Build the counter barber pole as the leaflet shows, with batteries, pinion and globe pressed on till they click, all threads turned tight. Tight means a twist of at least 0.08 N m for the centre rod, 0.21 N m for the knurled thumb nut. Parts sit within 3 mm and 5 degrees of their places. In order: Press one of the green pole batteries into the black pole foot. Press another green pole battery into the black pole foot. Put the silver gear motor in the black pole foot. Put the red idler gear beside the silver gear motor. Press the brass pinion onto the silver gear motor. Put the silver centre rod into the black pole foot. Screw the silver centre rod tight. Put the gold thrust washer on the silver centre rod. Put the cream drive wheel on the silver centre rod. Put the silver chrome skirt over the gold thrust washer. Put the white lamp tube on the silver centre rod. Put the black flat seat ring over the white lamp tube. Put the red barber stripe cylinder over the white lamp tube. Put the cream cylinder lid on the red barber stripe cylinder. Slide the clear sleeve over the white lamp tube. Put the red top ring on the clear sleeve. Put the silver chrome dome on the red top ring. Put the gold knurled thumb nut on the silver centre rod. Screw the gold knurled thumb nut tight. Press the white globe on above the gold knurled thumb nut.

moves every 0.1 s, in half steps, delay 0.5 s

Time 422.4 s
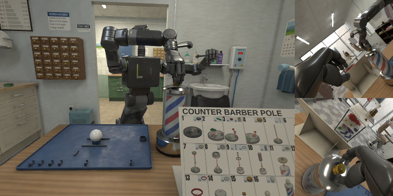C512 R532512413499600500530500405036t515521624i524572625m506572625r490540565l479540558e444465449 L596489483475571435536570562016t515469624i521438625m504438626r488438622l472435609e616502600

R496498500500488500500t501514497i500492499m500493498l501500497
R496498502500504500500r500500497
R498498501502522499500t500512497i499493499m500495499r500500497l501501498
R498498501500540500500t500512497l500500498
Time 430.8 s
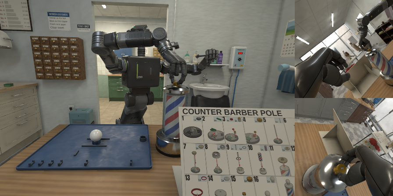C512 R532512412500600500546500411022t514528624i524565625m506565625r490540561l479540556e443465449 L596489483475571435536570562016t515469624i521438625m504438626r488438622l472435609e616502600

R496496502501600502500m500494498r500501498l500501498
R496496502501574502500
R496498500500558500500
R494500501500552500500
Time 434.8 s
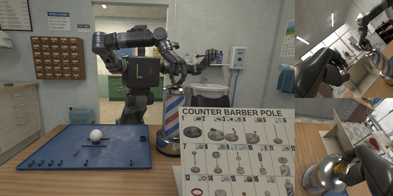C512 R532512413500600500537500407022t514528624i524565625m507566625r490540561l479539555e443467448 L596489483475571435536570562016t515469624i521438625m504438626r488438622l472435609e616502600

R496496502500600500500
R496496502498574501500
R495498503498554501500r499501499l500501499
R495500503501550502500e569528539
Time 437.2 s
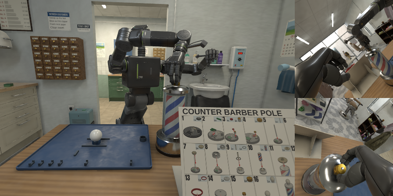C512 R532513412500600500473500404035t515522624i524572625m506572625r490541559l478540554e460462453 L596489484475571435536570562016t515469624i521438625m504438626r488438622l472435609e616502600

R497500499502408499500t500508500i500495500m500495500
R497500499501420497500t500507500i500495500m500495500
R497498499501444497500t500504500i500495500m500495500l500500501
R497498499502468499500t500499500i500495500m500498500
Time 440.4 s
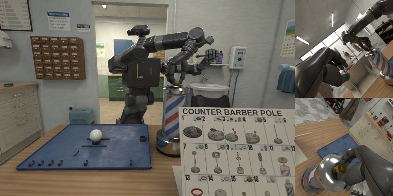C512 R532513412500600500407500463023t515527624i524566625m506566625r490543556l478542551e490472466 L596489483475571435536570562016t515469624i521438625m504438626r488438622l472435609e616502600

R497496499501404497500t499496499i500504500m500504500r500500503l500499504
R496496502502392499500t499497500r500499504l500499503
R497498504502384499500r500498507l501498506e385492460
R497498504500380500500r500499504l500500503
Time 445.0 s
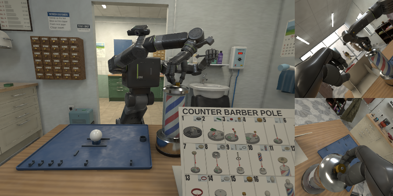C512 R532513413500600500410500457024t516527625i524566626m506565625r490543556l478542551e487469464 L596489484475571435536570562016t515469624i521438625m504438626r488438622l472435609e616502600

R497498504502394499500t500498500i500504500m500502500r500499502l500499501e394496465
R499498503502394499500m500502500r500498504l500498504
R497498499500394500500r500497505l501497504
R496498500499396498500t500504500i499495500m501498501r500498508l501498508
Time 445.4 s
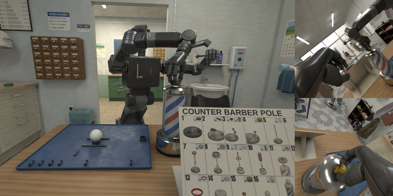C512 R531513412500600499450499413032t515523624i524569626m506569625r490543556l478542551e470464456 L596489483475571435536570562016t515469624i521438625m504438626r488438622l472435609e616502600

R496498500499406498500t500506500i499493500m501496501
R498498501501420497500m500495500
R498498501502444499500t500505500i500494500m500494500
R498500501502466499500t500505500i500499500m500494500
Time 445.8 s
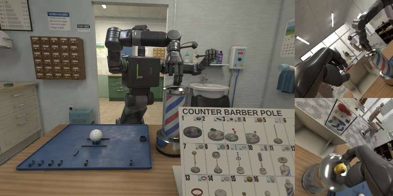C512 R532513413500600500510500400035t515521624i524572626m506571625r490541559l478540554e450464450 L596489484475571435536570562016t515469624i521438625m504438626r488438622l472435609e616502600

R498500501500488500500t500505499i500496499m500498499l500500499
R496500502500504500500t500510497i499494498m500496497r500501498l500500498
R496500502500522500500t500515495i499491497m500494496r500500497l501500497
R496500502500538500500i499492498r500500497
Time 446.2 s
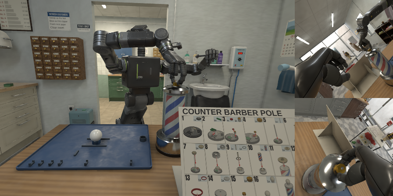C512 R532512413500600500561500421025t516527625i524566626m506567626r490540566l479539560e439469447 L596489483475571435536570562016t515469624i521438625m504438626r488438622l472435609e616502600

R496500502500564500500t501513496r500500497l501501497
R496498502500588500500r500500497
R496498500500602500500t503513497m499493498r500500497l501500498
R497498499500606500500t503512497r500500497l500500498
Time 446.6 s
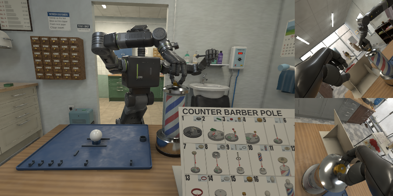C512 R532513413500600500557500418023t515528624i524565626m507566625r490540563l479539558e439470447 L596489483475571435536570562016t515469624i521438625m504438626r488438622l472435609e616502600

R496498500500606500500
R496498500500604500500t503513497r500501497l500500498
R496498502500606500500
R496498502498602501500m500495498l500501498
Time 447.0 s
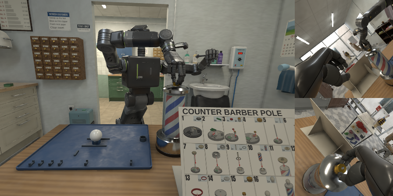C512 R532513413501600500504500400022t514528624i524565626m506566625r490540560l479539555e449465450 L596489484475571435536570562016t515469624i521438625m504438626r488438622l472435609e616502600

R496498502499586503500
R496498502501568502500r499501499
R494500501501556502500e576524542
R494500501500548500500r500502499l500501499e575514549
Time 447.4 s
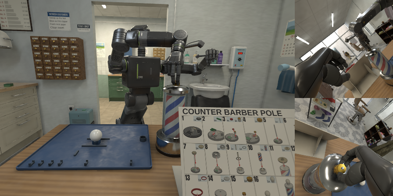C512 R532513412501600500439501420022t515528624i524565626m506565625r490541557l479539552e468465455 L596489483475571435536570562016t515469624i521438625m504438626r488438622l472435609e616502599

R496498502497532499500
R496496502
R496498500500502500500
hold
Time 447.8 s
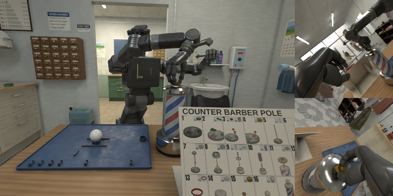C512 R532513412500600500411500455022t515528624i524565626m506565625r490542556l478540551e484471461 L596489483475571435536570562016t515469624i521438625m504438626r488438622l472435609e616502599

R496498502
Rm500496499
R495498503500496500500t501506499i499496499m500498500
R496500502502490499500t500499500i499500500m500500499
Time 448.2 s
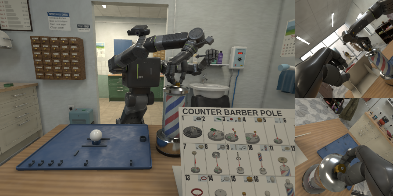C512 R532513412500600500407500464022t515528624i524565626m506565625r490543556l478541551e490471466 L596489483475571435536570562016t515469624i521438625m504438626r488438622l472435609e616502600

R496500502502480499500i500501500m500501500e471486483
R496500502502468499500t500499500i500502500m500502500e457484473
R496498502500446500500t500498500i500502500m500503500e430478460
R496498500500422500500t500497500i500503500m500504500
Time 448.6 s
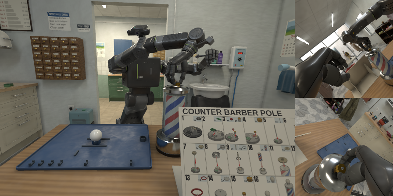C512 R532513412500600499407500463023t515528624i524565626m506566625r490543556l478541551e490471466 L596489483475571435536570562016t515469624i521438625m504438626r488438622l472435609e616502600

R496498500499404498500t500495500i500506500m500504500r500499502l501498502
R496496502499392498500t500497500i500504500r500498506l501498505e388478457
R497498504502386499500r500499505l500499504
R498498501502380499500i500500499r500499503l500499503
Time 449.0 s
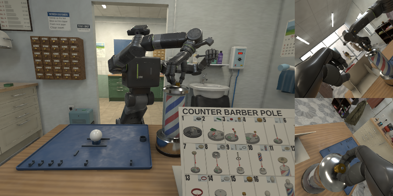C512 R532513413500600500416500445027t516525625i524568626m506568625r490543556l478541551e482468461 L596489484475571435536570562016t515469624i521438625m504438626r488438622l472435609e616502600

R498498501500384500500t500505500i500494499m500497500r500499506l500500505
R496498502499398498500t500506500i500494500m500491501
R496498502499420498500m500496500
R498498501501448497500t500505500i500495500m500495500
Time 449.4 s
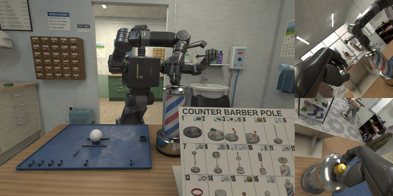C512 R532513413500600500469500405036t515521624i524572626m506572625r490541560l479539555e461464453 L596489484475571435536570562016t515469624i521438625m504438626r488438622l472435609e616502600

R498500501502470499500t500502499i500498499m500498499
Rt501516495i499491497m500491497r500500498l500500499
Rt502529489i498486495m500485494r500500497l501500497
Rt503535485i497482494m499482492
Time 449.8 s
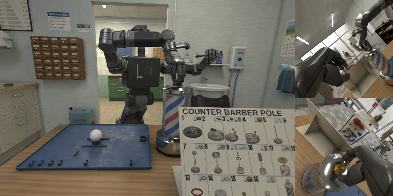C512 R531513413500600499540500408026t516526625i524567626m506566626r491540566l479539559e444467448 L596489483475571435536570562016t515469624i521438625m504438626r488438622l472435609e616502600

Rt502526490i498487496m500486494r500500497l501501497
Rt502524492m500487495r500500497l501500498
Rt502523492i498488497m500488495l500500498
Rt502525491i498487496m499487495r499500497l500500498
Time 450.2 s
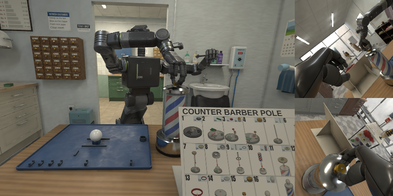C512 R532513413500600500548500412021t516529624i524565625m506565625r491540564l479539558e441468448 L596489483475571435536570562016t515469624i521438625m504438626r488438622l472435609e616502600

Rt502521493i498490497m500489496l500500498
Rt502519494i498491497m500490496r500500497l500501498
R498498501500510500500t502518494r500501497l500501498
R498498501500526500500t502518495m500491497
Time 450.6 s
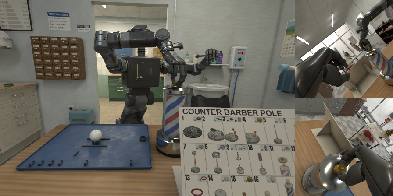C512 R532513413500600500547500412021t515529624i524565625m506565625r491540561l479540555e441468448 L596489483475571435536570562016t515469624i521438625m504438626r488438622l472435609e616502600

R498498501500540500500l500501498
R498498501500544500500t502519494m500490496r500501499
R498498501500544500500t503522492i498490497m500489495
R498498501500544500500t503520494m500489496r500502499
R498498501500544500500t504524492i498489497m500488495
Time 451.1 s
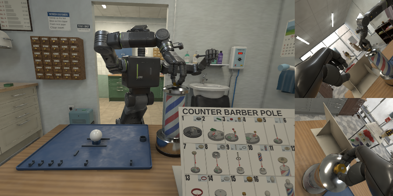C512 R532513413500600500541500409022t515528624i524565625m506565625r490541557l479541552e443468448 L596489483475571435536570562016t515469624i521438625m504438626r488438622l472435609e616502600

R498498501498544501500t505529489i498486496m500485494
R498498501498544501500t505530488i498485495
R496498502500544500500i498486495
R496498502500544500500t505528489
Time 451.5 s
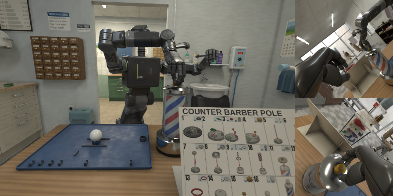C512 R532513413500600500514500401022t514528624i524565625m506565625r490542556l478542551e449465449 L596489483475571435536570562016t515469624i521438625m504438626r488438622l472435609e616502600

R498498501500544500500t505527490i498487496m499486494
R498498501500544500500t504519494i498491497m499490496
R498498501500544500500t504518494i498492497
R496498502500544500500t504520493i498491497m499489495
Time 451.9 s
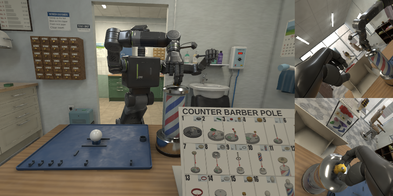C512 R532513413500600500485500401021t514529624i524564625m507565625r490543556l478542551e457464452 L596489483475571435536570562016t515469624i521438625m504438626r488438622l472435609e616502600

R498498501500544500500t504523492i498489497m500488495
R497498499500544500500t504524492i498488497m500487495
R498498501500544500500t504520494i498490497m500489496
R496498502500544500500t504524492i498488496m499487495
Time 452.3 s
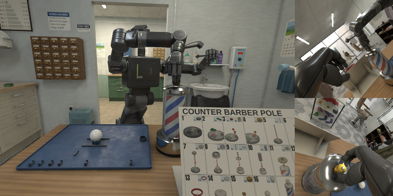C512 R532513413500600500460500408021t515529624i524565625m506565625r490543556l478542551e465465454 L596489483475571435536570562016t515469624i521438625m504438626r488438622l472435609e616502599

R498498501500544500500t504526490i498487495m499486494
R497498499500544500500t504527490i498487496
R496498502500544500500t503519494i498491497m500491496
R496496502500532500500t504521493i498490497m500489496
